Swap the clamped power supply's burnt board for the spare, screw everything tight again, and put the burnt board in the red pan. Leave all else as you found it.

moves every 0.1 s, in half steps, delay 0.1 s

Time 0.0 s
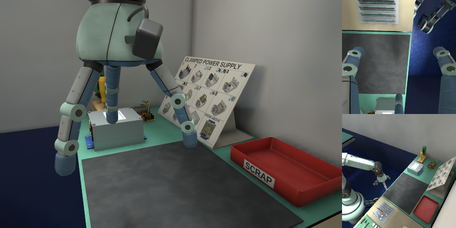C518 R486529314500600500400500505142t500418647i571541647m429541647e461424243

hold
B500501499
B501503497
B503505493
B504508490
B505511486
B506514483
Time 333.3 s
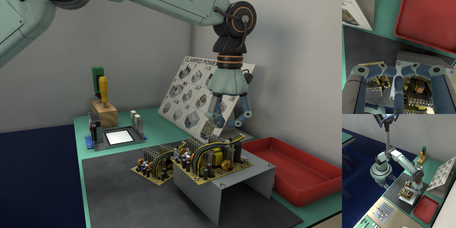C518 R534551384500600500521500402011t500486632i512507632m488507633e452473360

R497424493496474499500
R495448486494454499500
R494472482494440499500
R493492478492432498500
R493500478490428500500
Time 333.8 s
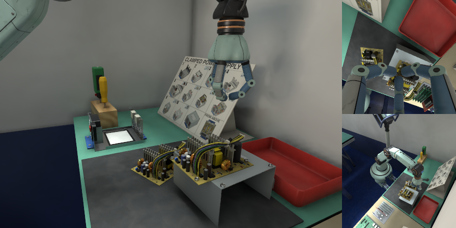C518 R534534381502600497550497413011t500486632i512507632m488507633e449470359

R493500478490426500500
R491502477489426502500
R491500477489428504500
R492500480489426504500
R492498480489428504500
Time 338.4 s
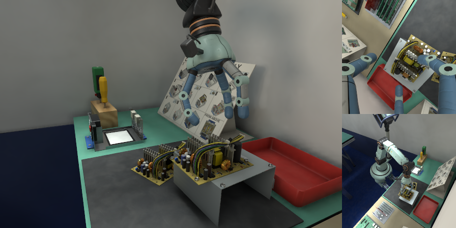C518 R525534353519593468453538580087t500444647i542524647m457525647e431455354

Rt500508500m503498500
Rt500500499i494497499m506497499
Rt500512498i481489495m520488495
Rt500506499i494497499m506496499
Rt500517498i487493497m513492497
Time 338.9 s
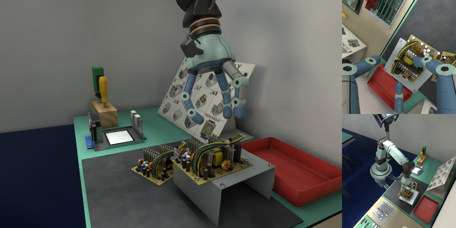C518 R525534353519593468453538580062t500455646i531518645m469518645e431455354

Rt500497501i511506503m489506502
hold
Ri512507502
hold
hold
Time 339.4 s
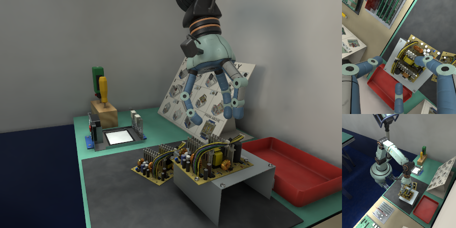C518 R525534353519593468453538580074t500455647i539522647m461522646e431455354

R498510500
R498526500
R498538500
R498544500
R498542500
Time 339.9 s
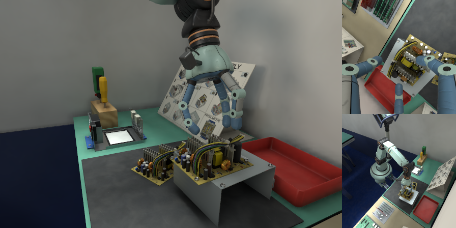C518 R524540352519593468453538580076t500454647i540523646m460523646e432455354

R498534500
R498528500
R498526500
R500520500
hold
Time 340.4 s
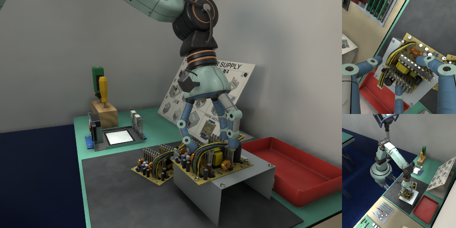C518 R524549352519593468453538580076t500454647i540523646m460523646e434457355

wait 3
Rt500505500i496498500m504498500
hold
Rt500505500i496498500
Rt500505500i496498500m500501500
Rt500505500i500500501m500501500
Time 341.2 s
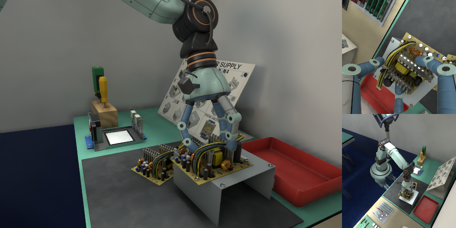C518 R524549352519593468453537580069t500460647i538522646m462521646e434457355

Rt500505500i500501500
Rt500503499i495497499m505497499
Rt500509497i487492497m513492497
R500502500500500500500t500514496i480488495m520488495
Rt500515495i479488494m521489494
R500498500t500515496m520490495
R500490500
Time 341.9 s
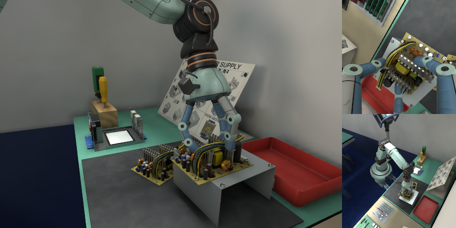C518 R524549352519593468453537580064t500463646i537520646m464520646e435457355

R500480502
R496468507500498500500
R488462516500492500500
R469470534500482500500t500511497i479490494m521490494
R453486552500472500500
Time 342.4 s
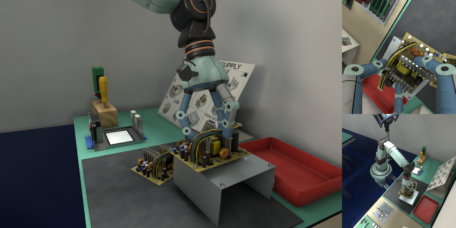C518 R522543355520593468449537578062t500466646i537520646m464520646e432455354

R446494563500466500500
R443498567502464500500
R441498568502464500500i478491494
R439498568500464502500
R441498568501464502500
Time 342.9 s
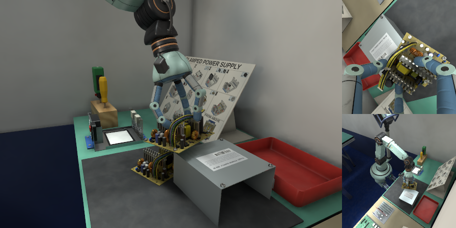C518 R507542373530592476427538557062t500466646i536521646m464520646e418449354

R441498568502462500500
R438498570502462500500t500510497i478491494m522491494
R438498570501464502500
R441498568501464502500
R443498569501462502500
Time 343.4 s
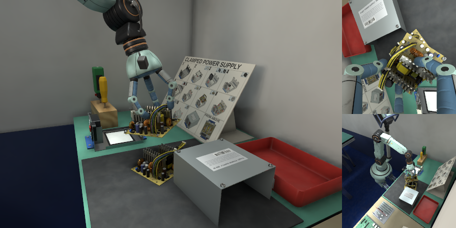C518 R491542392536593488412538528062t500467646i536521646m464520646e408445351

R443498567501462502500
R441498568502464500500
R441498568502464500500i477492494m523492493
R443498569500464502500
R443500569500462502500
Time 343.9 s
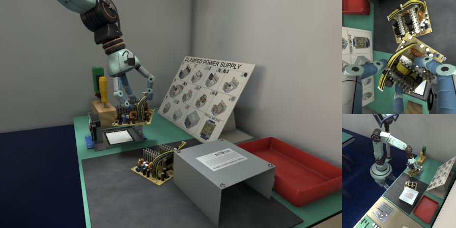C518 R474542411538592501408538496062t500467646i536521646m464521646e405444349

R443500569501462502500
R443498567501464502500
R446498563501466502500
R457498551501472502500
R471498534501480502500
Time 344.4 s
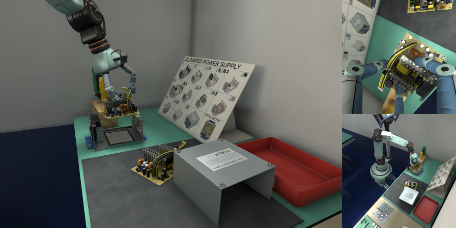C518 R459543429535593514414538465062t500467646i536522646m464521646e405444351

R483498519
hold
R500498500500500500500
Rt500508497i476492493m523493493
hold
R500500500500500502500t500508498i477493494
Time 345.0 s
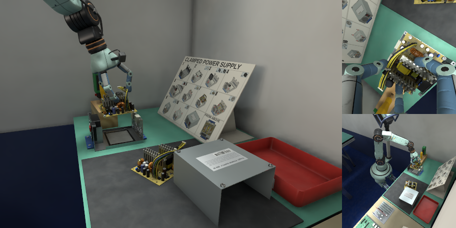C518 R456543433534593516417537460062t500467645i536522646m464521646e405444352

R504510501497500505500
R506522501496500509500t500507498
R506532501496500509500t500507498
R502540499
R500544498
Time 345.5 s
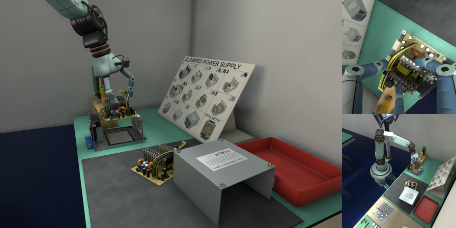C518 R457548433529595514415532459062t500468645i536522646m464522646e408446356

R499546498500500502500i476493493
R498548500t500506498m523493493
R500546500
R500540500i477493494
R499532498
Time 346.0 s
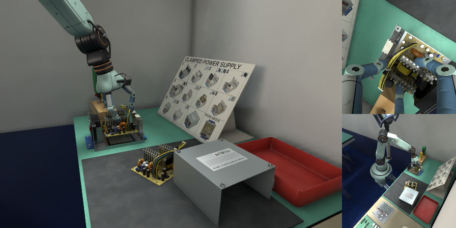C518 R457561433528595513414530458062t500468645i536523646m464522646e412448363

R498516500t500506499
hold
Rm524493493
Ri476493493
Rt500505498
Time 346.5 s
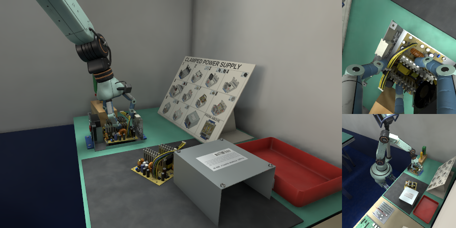C518 R457566433528595513414531458062t500467646i536523646m464522646e413449365

R500500498
R500504498500500498500m524494493
R500508500i477494494
R500506500t500505499
R500504500
R498502500
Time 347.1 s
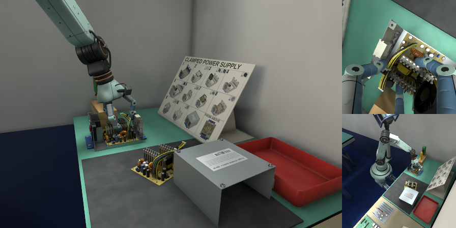C518 R457568433529595513415532458062t500467646i536523646m464522646e413450366

R498502500i476493493
R500502498i476494494
R500502498
R500502500i476494493
R500502500t500504499
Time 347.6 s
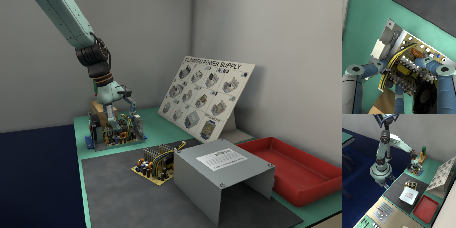C518 R457569433529595513415532458062t500468646i536523646m464522646e414450367

hold
R500502500
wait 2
R500504500t500503500i485495497m515495497
Rt500501500i496499500m504499500
Rt500499500i501501500m499501500
Rt500497500i503503500m497503500
Rt500491500i505504500m495504500
Rt500488500i506504500m494504500
Ri507503500m496501500
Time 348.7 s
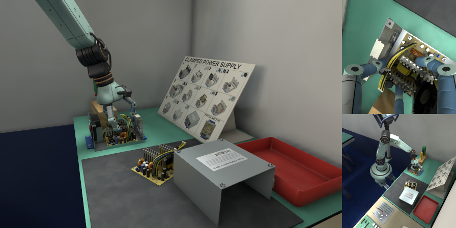C518 R457569433528595513415531458069t500464646i538523646m461524646e414450367

Ri507502500m500499500
Ri505501501
Rt500498501m502499501
Ri501500501
Rt500497501
Ri500499500
R502496500t500501500i495497500m503498500
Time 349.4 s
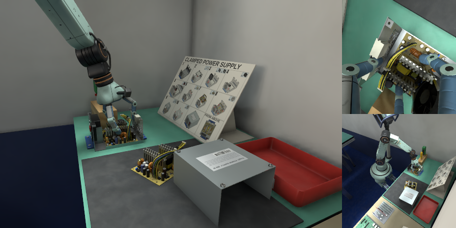C518 R457569433528595513415531458080t500455647i546526647m460524647e414450367

R502478500t500505500i494497500m506496499
R502454500t500516497i480489497m519489495
R500428500t500526492i469482490m531482488
R498410501t500496500i499499500m497502500
R490402506501502502500i509505502
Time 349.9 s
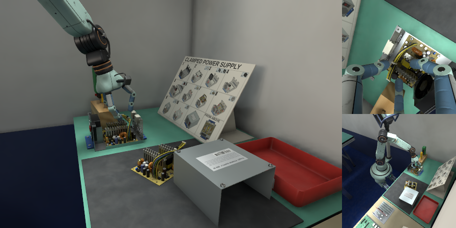C518 R457557433529595514415532458032t500475642i523513642m481511641e411448362

R482406514501506504500
R467414525498510508500m491505502
R455422534497514512500
R447430543499516514500
R445438549499518514500
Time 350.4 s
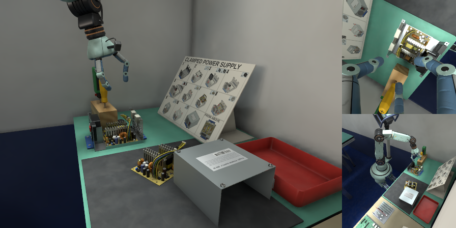C518 R450535438524596511410527465069t500457646i537521646m463521646e406445354

R447448559497520514500
R450458570496520516500
R452472579498520516500
R457484586497520514500
R459492593497520514500
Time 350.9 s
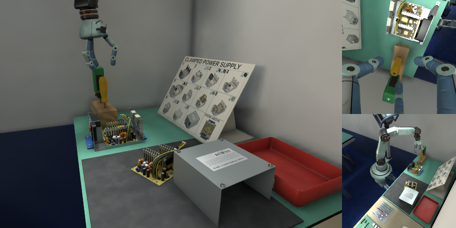C518 R434520457512599505402513484069t500457646i537521646m463521647e408448367

R463500594497518514500
R467502589497518512500
R470502581498516510500
R476502564498512508500
R484502541499508506500
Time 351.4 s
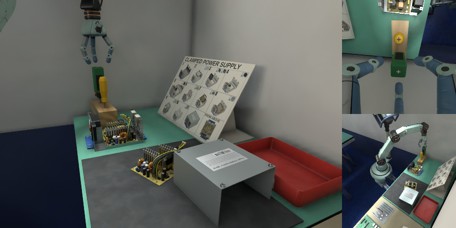C518 R424519481502600500400502500069t500457646i537521646m463521647e408462393

R493502519500504502500
hold
hold
R500518500t500502500i498499500m502499500
R500534500t500505500i496498500m504498500
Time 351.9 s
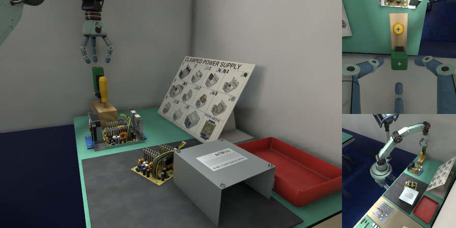C518 R422520484500600500400500503069t500457646i537521646m463521647e407467400

R500548498m504498500
R500554498t500501500i499500500m501500500
R500558498t500507499i490495498m510494498
R500558500t500502500i498499500m502499500
R500560500t500507499i492495498m509495498
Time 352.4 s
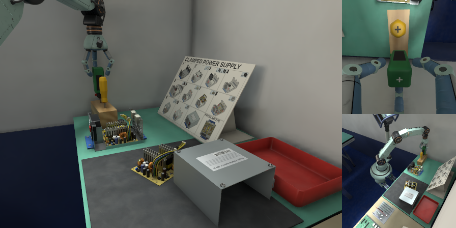C518 R422534484500600500400500503055t500464646i531518646m470518646e408466399

R500560500t500498501i503501501m497502501
R500552500
R500542500
R500524500
hold
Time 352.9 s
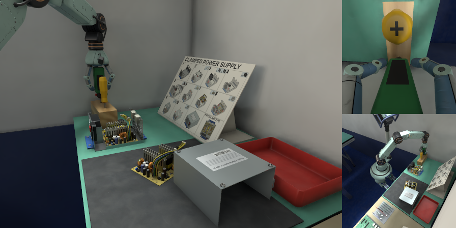C518 R422547484500600500400500503057t500463647i532518646m469518647e409468400

hold
Rt500506500i496498500m504497500
R502500499
Rt500506500i496498500m505497500
Rt500506500i496498500m505497500
R500498500t500501500i501500500m505498500
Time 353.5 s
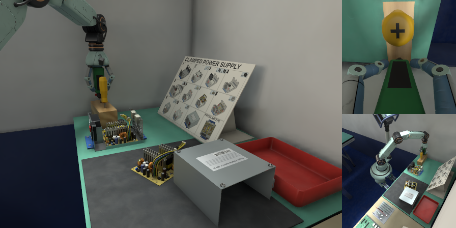C518 R423548484500600500400500503048t500469647i529517647m472516647e410468400

Ri501500500m505498500
Rt500508497i492495497m507496497
Rt500520492i476486490m520488490
Rt500530486i465479480m533481479
Rt500531484i463478476m535479475
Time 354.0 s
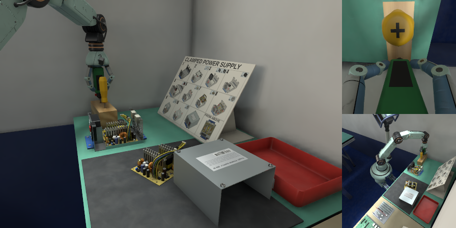C518 R423548484500600500400500503042t500472646i527517646m476514646e410468400

Ri464477477m535480476
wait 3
R500496498
hold
hold
R500472498
R500450500i465476477m535481477
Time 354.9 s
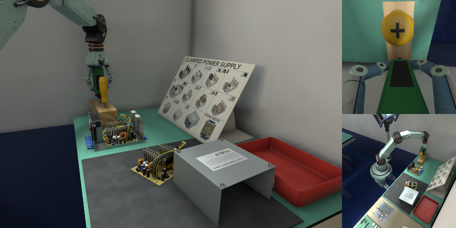C518 R423548484500600500400500503040t500473646i526517646m477513646e410468400

R500436500500504500500
R500438500500514502500
R500454500500536502500
R500478498500558500500
R500488498498570500500
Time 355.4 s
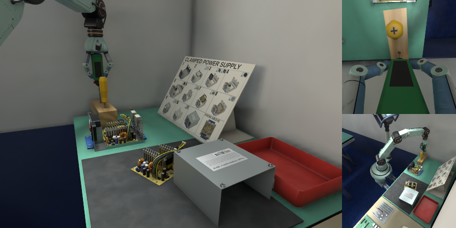C518 R423534484499600500401499516040t500473646i527517646m478513646e409466399

R500490498498572501500
R500490498500576502500
R503490497500576502500
R503488497498574501500
R502490499498574501500
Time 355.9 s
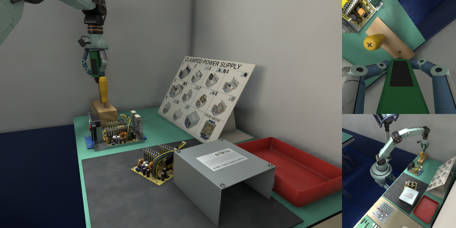C518 R423532483498600500436499577040t500473646i527517646m478513646e409466398

R500490498498572501500i465476476m534481477
R501490496498568501500
R507494489498550501500
R513500480500528500500
R515504473
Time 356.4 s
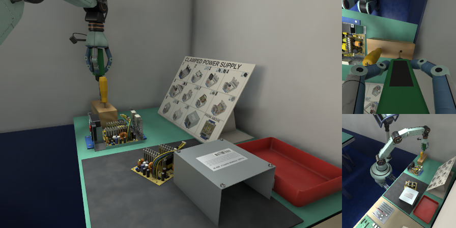C518 R424530482497600499493501600040t500473646i527517646m478514646e410466397

R515504471500502500500
R512502476
R510498482
R508498485
R507498487
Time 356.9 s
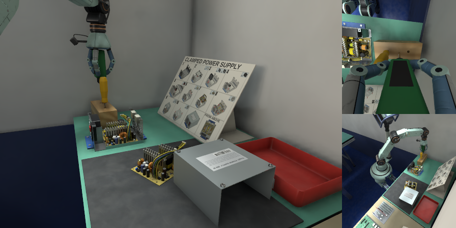C518 R427531476497600500498500600040t500473646i527516646m478514646e411462391

R507498487
R507498487
R504496493
hold
R500498498
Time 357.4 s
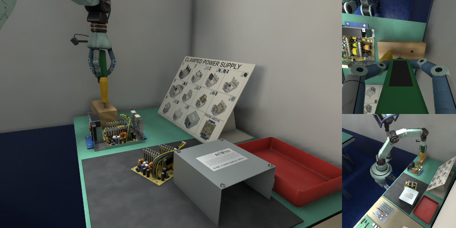C518 R429531473497600500498500600040t500473646i527516646m478514646e411460389

hold
R500498502
R493496513
R486490525
R483476527
R485464519500498500500
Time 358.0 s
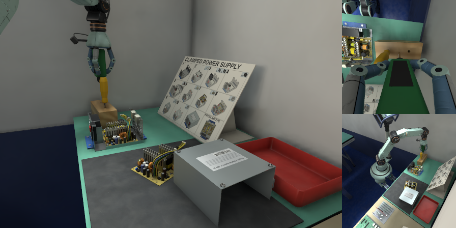C518 R427529476497600499498501600040t500473646i527516646m478514646e411462391

R482462500500486500500
R472470479500470500500
R460480460500454500500
R457492447500440500500
R475496441500432500500
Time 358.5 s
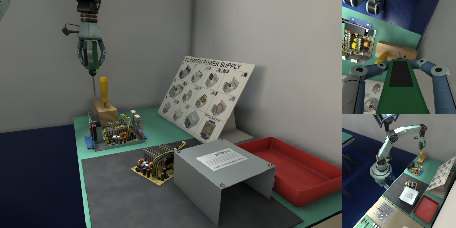C518 R419522472497600498470501596040t500473646i527516646m478514646e408459389

R505498437500428500500i465475476m533481478
R534498436500426500500
R554498437500426500500
R560498438500428500500
R560498438498430500500
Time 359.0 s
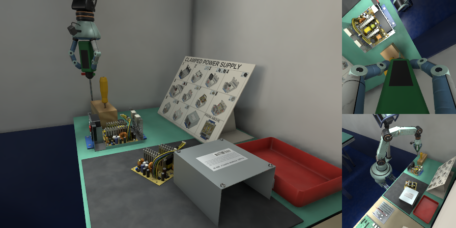C518 R426522454499600498416500554040t500473646i527516646m478514646e408451373

R554498445498438500500
R546504453498446500500
R530526470498462500500
R516550485498480500500
R507566496
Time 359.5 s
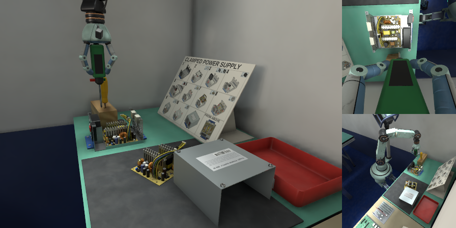C518 R438527442500600497400500509040t500473646i527516646m479514646e409448364

R500568498
R499558498
R500544498
R500522500
Ri464476475m532481478
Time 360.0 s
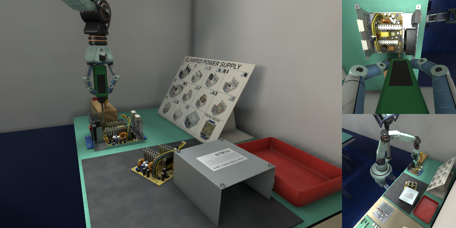C518 R438543442500600496400500508040t500473646i527516646m479514646e411449367

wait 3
R500498500
R500500500
hold
R500500502
hold
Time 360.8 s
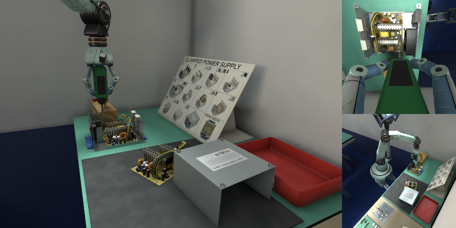C518 R438543442500600496400501508040t500473646i527516646m479514646e411450368

R500498500
hold
R500500500
R500506500
R500510500
R500510500
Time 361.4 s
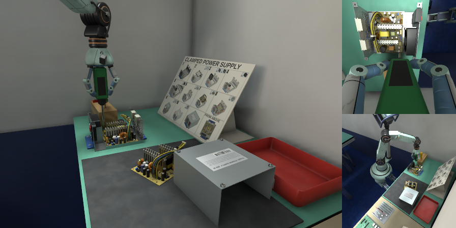C518 R438544442500600496400501508040t500473646i527516646m479514646e411450368

R500510500
R500510500
R500510500
R500510500m531480479
R498514500
